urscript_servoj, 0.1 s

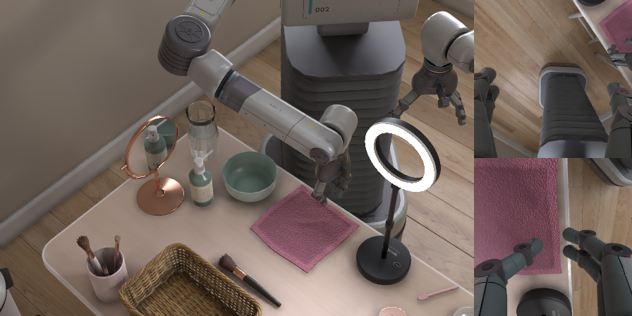R joints 103 30 -112 92 -90 70 110, 526 -89 53, 2 -2 -100, -67 74 -3, 23, tips 0 -21 145, 12 19 147, -12 19 147. L joints 117 41 -96 101 -77 92 -30, 499 119 276, 0 0 -100, 0 -100 0, 126, tips 0 75 145, 12 -74 147, -12 -74 147. Torso joints 206. Camera 1694 -290 1543, -66 -1 -75, 4 100 -4
servoj([1.8048, 0.5313, -1.9541, 1.6126, -1.5706, 1.2211, 1.9113]) # right
rq_move(208) # right
set_thumb([0.000, -0.021, 0.145]) # right
set_index([0.012, 0.019, 0.147]) # right
set_middle([-0.012, 0.019, 0.147]) # right
servoj([2.0373, 0.7111, -1.6790, 1.7576, -1.3417, 1.6113, -0.5305]) # left
rq_move(0) # left
set_thumb([0.000, 0.075, 0.145]) # left
set_index([0.012, -0.074, 0.147]) # left
set_middle([-0.012, -0.074, 0.147]) # left
set_torso([0.206])

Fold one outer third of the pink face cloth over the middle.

servoj([1.7820, 0.5226, -1.9619, 1.5962, -1.5857, 1.2025, 1.9101]) # right
set_thumb([0.000, -0.020, 0.146]) # right
set_index([0.012, 0.020, 0.147]) # right
set_middle([-0.012, 0.020, 0.147]) # right
